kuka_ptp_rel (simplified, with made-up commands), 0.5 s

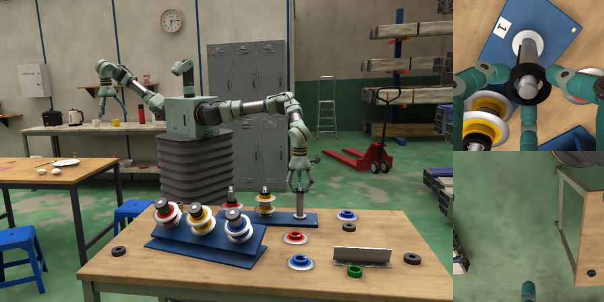R joints -29 133 56 111 -85 111 107, 373 -256 463, 0 0 -100, 0 100 0, 142, tips 0 -82 147, 71 41 147, -71 41 147. L joints 74 126 -102 87 -100 78 33, 22 726 149, 0 0 -100, -14 99 0, 39, tips 0 26 145, 24 -13 145, -24 -14 145. Torso joints 440. Base. Camera 1230 1572 647, -67 -71 -21, -72 69 -5

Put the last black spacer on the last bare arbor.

L: PTP_REL {A1 1.72, A2 -0.82, A3 -2.98, A4 -0.95, A5 0.10, A6 -2.00, A7 0.43}
L: GRIP(23.6)
